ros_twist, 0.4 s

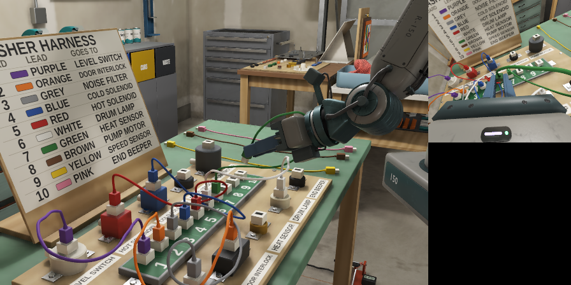R 528 96 153, 72 -53 -45, -67 -70 -24, 15. Base. Camera 672 871 417, -9 -95 -30, -100 9 0

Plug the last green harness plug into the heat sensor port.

twist: {linear: {x: -0.017, y: 0.071, z: -0.053}, angular: {x: -0.18, y: 0.48, z: 0.37}}
gripper: {position: 0.000}
cmd_vel: {linear: {x: 0.000, y: 0.000}, angular: {z: 0.000}}
